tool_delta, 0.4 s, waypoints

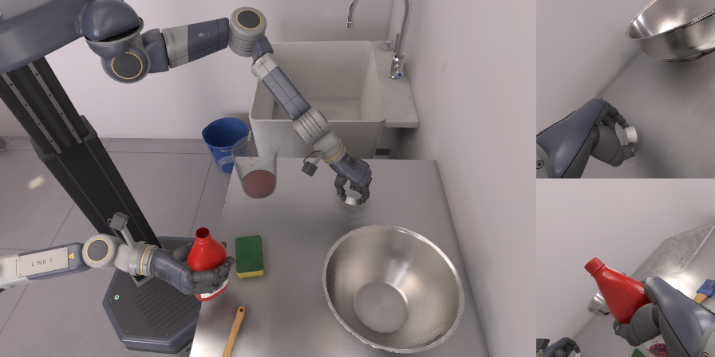R -138 627 357, 87 21 44, 46 -7 -88, 20, tips 18 26 124, 20 68 124, 3 53 128, -13 58 120, -27 66 109. L 159 761 586, 2 100 -3, -92 3 39, 15, tips 15 -26 124, 15 -66 125, 6 -45 63, -10 -43 56, -22 -42 51. Camera 793, -6 75 66, 100 8 0

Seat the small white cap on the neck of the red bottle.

R500500500500500500485t502538485i500495499m502483492r500499499l500500500 L502500501500466501485t501489497i502510498m500501500r500500500l500500500
